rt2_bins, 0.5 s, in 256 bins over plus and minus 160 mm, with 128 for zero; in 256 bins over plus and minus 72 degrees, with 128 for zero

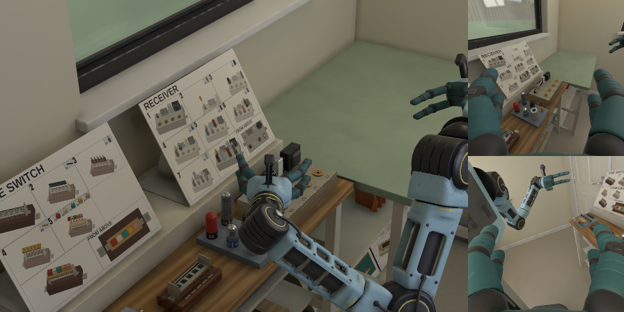R 291 -119 394, -5 100 -7, 96 3 -28, 112, tips 19 -66 131, 19 66 131, -19 66 131, -19 -66 131. L 360 371 422, 63 -77 -7, -78 -63 -3, 112, tips 19 66 131, 19 -66 131, -19 -66 131, -19 66 131. Base. Camera -538 1320 1241, 62 -59 -52, -69 -72 -2

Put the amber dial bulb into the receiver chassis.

0 130 130 128 128 128 128 0 128 128 128 128 128 128 128 128 128 128 128 128 130 130 127 128 128 128 0 128 128 128 128 128 128 128 128 128 128 128 128 178 220 154
